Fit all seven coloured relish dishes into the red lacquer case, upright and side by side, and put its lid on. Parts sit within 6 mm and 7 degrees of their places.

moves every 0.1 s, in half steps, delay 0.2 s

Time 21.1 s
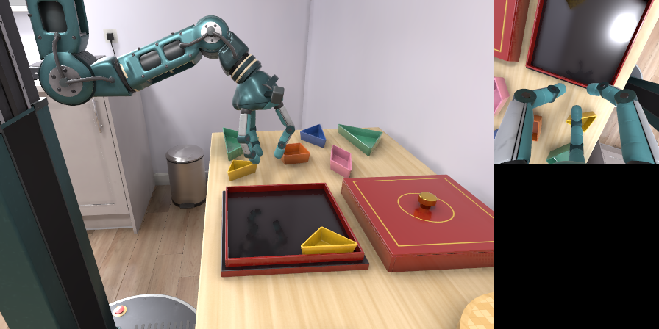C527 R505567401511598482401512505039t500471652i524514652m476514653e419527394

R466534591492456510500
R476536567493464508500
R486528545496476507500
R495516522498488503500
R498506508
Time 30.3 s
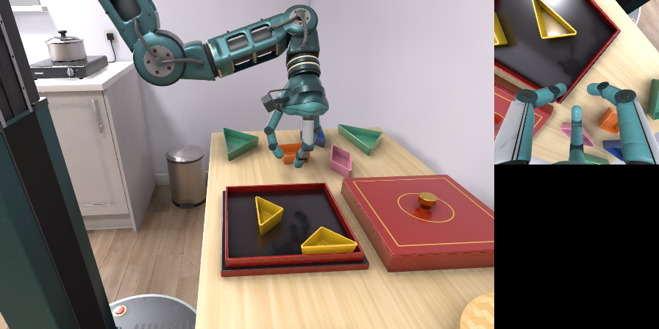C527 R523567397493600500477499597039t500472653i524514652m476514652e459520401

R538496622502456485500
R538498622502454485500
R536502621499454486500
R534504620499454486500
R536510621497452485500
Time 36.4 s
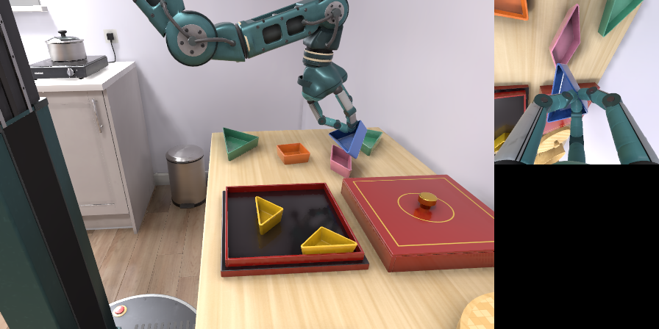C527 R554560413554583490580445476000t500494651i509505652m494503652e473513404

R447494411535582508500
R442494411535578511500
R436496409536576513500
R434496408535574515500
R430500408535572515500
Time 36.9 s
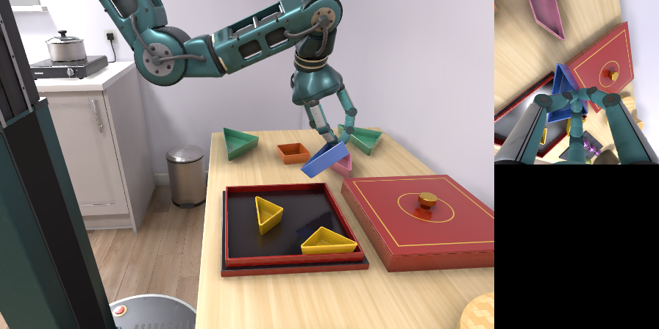C527 R541559390539591483540467415000t500494651i509505652m494503652e463519392

R427504409535572515500
R425510408535572515500
R424516410533570514500
R423524412533570511500
R424532414533570511500
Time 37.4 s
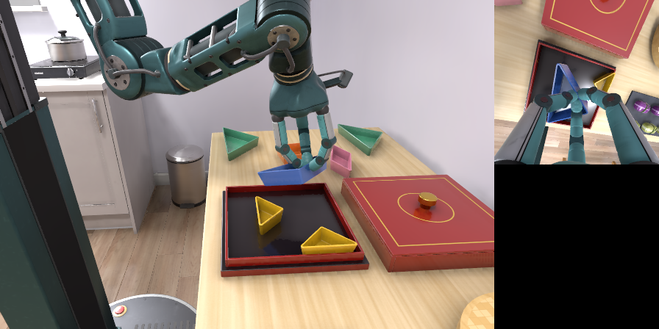C527 R523559366519598496479499402000t500494651i509505652m494503652e452522382

R428538419531568510500
R436542430529562509500
R451536448521548507500
R467526465513534505500
R484514484505518503500
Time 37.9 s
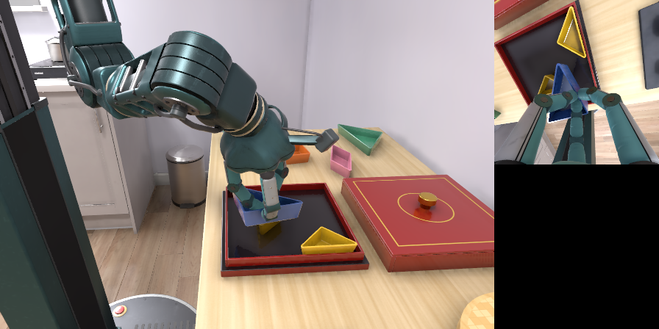C527 R504568346513598516427520435000t500494651i509505652m494503652e442523376

hold
R500500500499500502500
hold
hold
R500508500501498498500
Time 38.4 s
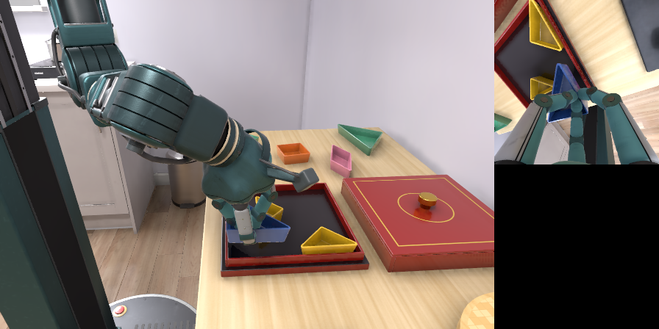C527 R499572341513597521417522449000t500494651i509505652m494503652e440524375

R500516500499496497500
R500526500
R500530500501498498500
R500530500
R500526500
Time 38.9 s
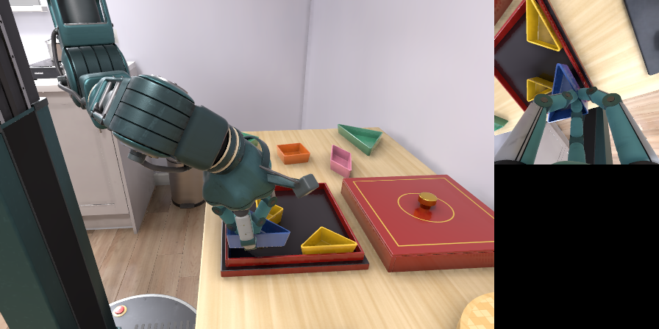C527 R499575341514597520418522448000t500494651i509505652m494503652e440524375

R500518500
R500512500
hold
hold
hold
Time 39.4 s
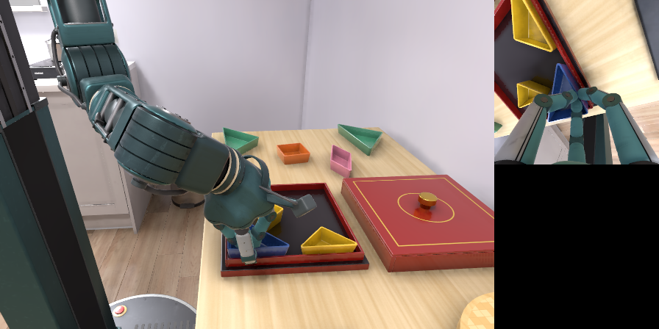C527 R499581341514597521418523447000t500494651i509505652m494503652e440523375

Rt500510495i486492492m513493492
Rt500499500i499500500m501500500
Ri501500500m499500500
Rt500499500i501501500m499501500
Rt500499499i501501499m499501499
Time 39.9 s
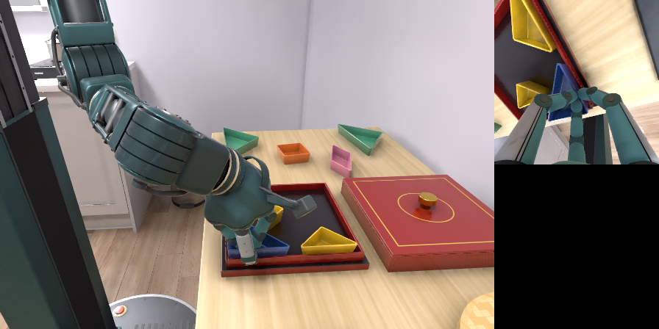C527 R499581341514597521418523447001t500493652i510506652m494504652e440523375

Rt500498499i502501499m498501499
R500502500t500493500i505503500m494504500
Rt500491501i506503501m493504500
Rt500494501i506504502m495503501
Rt500498501i506504502
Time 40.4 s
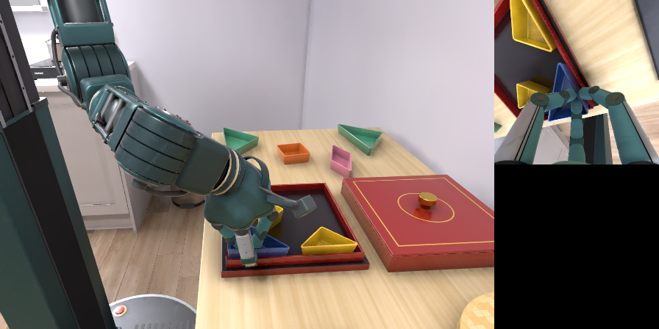C527 R499581341514597521418523447007t500489651i512507651m490506652e440523375

R500494500
R500484500t500501500i506503502
R500478500i501501501
R500478500i497498500
R500484500i495497500
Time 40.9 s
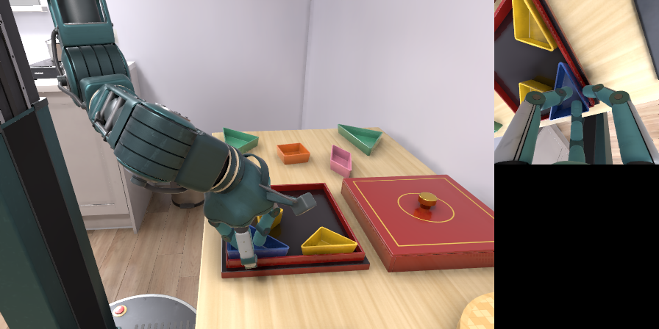C527 R499580341514597521418523447020t500483653i518511653m485508653e440523375

R500492500
hold
hold
R498484520497492498500t500497500i502501500m498501500
R495466543493482496500t500492500i507504500m493504500
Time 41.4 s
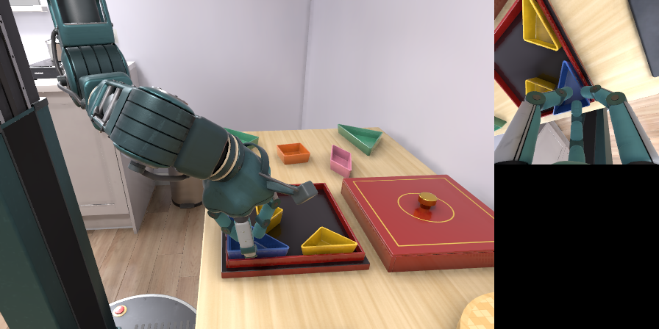C527 R499576341514597521418523447017t500484652i514508653m485508653e440523375

R490460579490470494500t500488500i510506500m490506500
R485466609489458491500t500491500
R484474628487452490500
R482480634487450490500
R481484636487448490500
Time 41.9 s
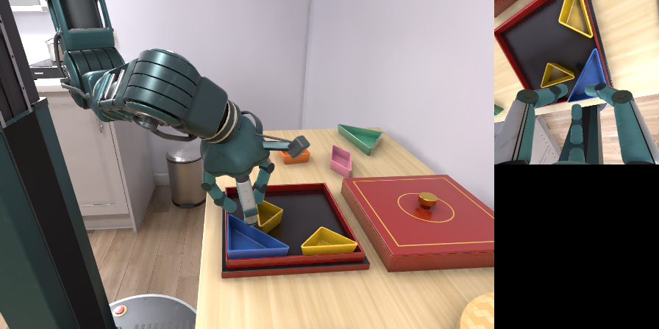C527 R497569356514597517431522431036t500473652i523513653m477513653e436526384

R480488635488448493500
R481490633488448493500
R481494633488448493500
R481496636489448491500
R480500638489448491500
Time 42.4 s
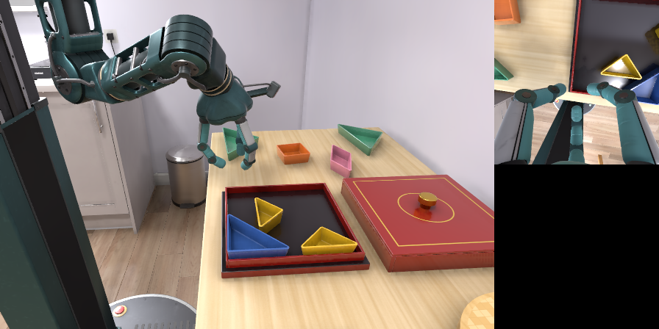C527 R492565394515598510476514404040t500472652i524514653m475514653e420527399

R479502637490448494500
R480506635490448494500
R480514635488448493500
R480522635488448493500
R479530628490450494500
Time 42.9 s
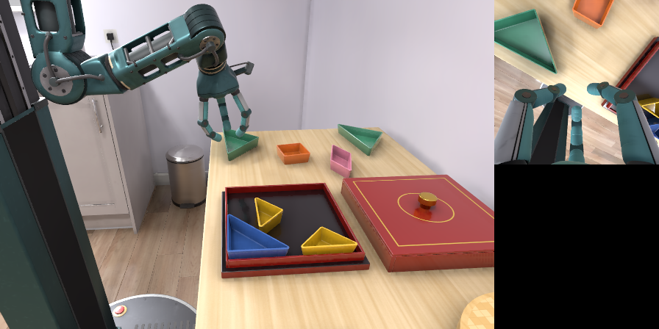C527 R487565425517598506518503402040t500472652i524514653m475514653e418527395

R482534614490454494500
R485534588491464495500
R492528560495476497500
R497516530498488499500
hold
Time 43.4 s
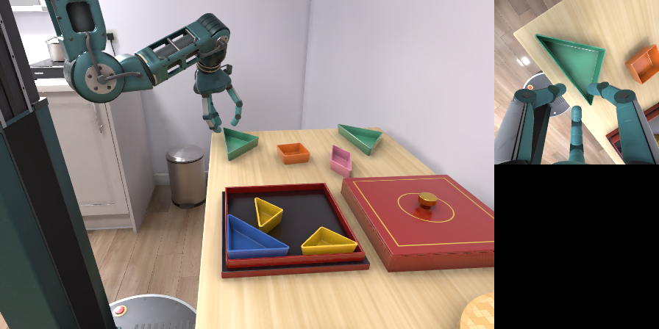C527 R482572455521598502555490417040t500472652i524514653m475514653e429527399

hold
hold
hold
R500512500t500503500i497498500m503498500
R501524498t500505500i495497500m505497500
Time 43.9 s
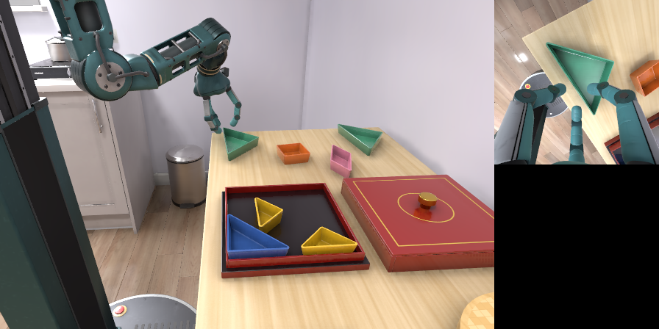C527 R482574459521598502560489420040t500472652i524514653m475514653e431527400

R499534497t500505500i495497500
R499536497t500505500i494497500m505497500
R501534498t500505500i494497500m505497500
R501528498t500505500i494497499m505497500
R500522500t500505500i494497499m505497500
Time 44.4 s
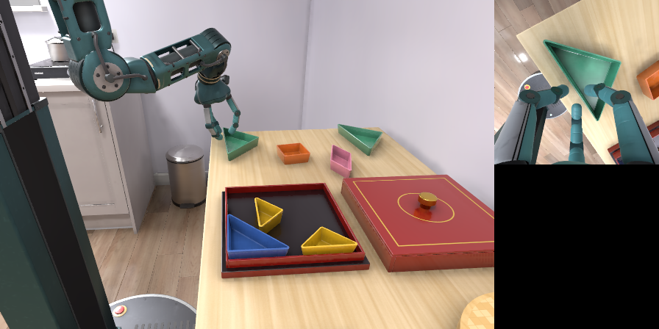C527 R482580458521598502560489420029t500477652i519511653m480512653e430527400

R500514500t500505500i495497500m505497500
R500506500t500505500i496497500m505497500
Rt500505500i496497500m505497500
Rt500505500i495497500m505497500
Rt500505500i499500500m505497500
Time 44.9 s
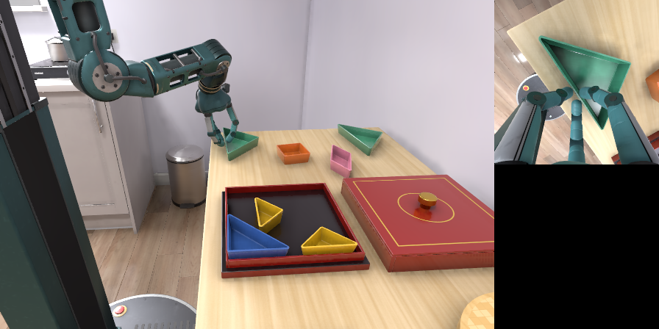C527 R482585458521598503560489420012t500485653i512507653m487507653e430527400

Rt500505500i500500499m501499499
Rt500506500
Rt500505497i491495496m508495496
Rt500514491i478487487m520488487
Rt500522484i468482475m530483476
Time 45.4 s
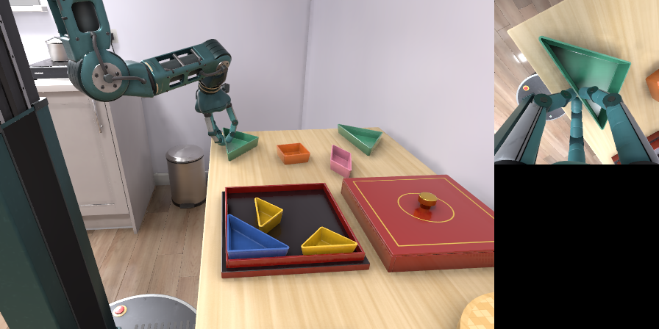C527 R482585458521598503560489420005t500492653i511507653m491505653e430527400

Rt500525482i466480471m532482472
hold
R499496502
R500488500
R502466501
